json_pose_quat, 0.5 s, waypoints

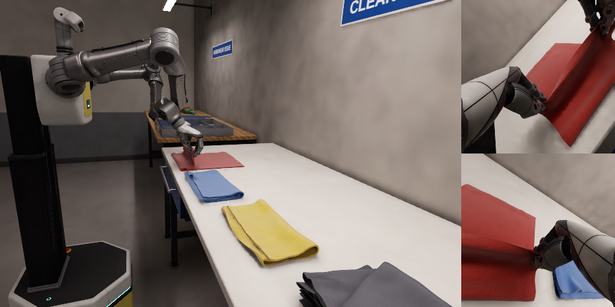R 589 -182 897, 6 0 -100, 95 -31 5, 0, tips 17 40 135, 24 53 135, 6 54 136, -11 52 131. L 588 60 898, 6 0 -100, -94 34 -6, 0, tips 17 -41 135, 27 -55 136, 5 -53 136, -11 -51 131. Base. Camera 309 -1453 1227, 33 91 -24, 94 -33 3
{"right": {"position": [0.589, -0.182, 0.897], "rotation": [0.015, 0.808, 0.588, 0.023], "gripper": 0.000, "thumb": [0.017, 0.040, 0.135], "index": [0.024, 0.053, 0.135], "middle": [0.006, 0.054, 0.136], "ring": [-0.011, 0.052, 0.131]}, "left": {"position": [0.588, 0.060, 0.898], "rotation": [0.026, -0.573, 0.819, -0.017], "gripper": 0.000, "thumb": [0.017, -0.041, 0.135], "index": [0.027, -0.055, 0.136], "middle": [0.005, -0.053, 0.136], "ring": [-0.011, -0.051, 0.131]}, "base": [0.000, 0.000, 0.000]}

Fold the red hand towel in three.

{"right": {"position": [0.637, -0.183, 0.858], "rotation": [0.047, 0.806, 0.587, 0.062], "thumb": [0.021, 0.074, 0.120], "index": [0.020, 0.036, 0.128], "middle": [0.006, 0.045, 0.131]}, "left": {"position": [0.637, 0.060, 0.859], "rotation": [0.063, -0.572, 0.817, -0.045], "thumb": [0.021, -0.071, 0.120], "index": [0.021, -0.037, 0.128], "middle": [0.006, -0.043, 0.130], "ring": [-0.011, -0.052, 0.131]}}
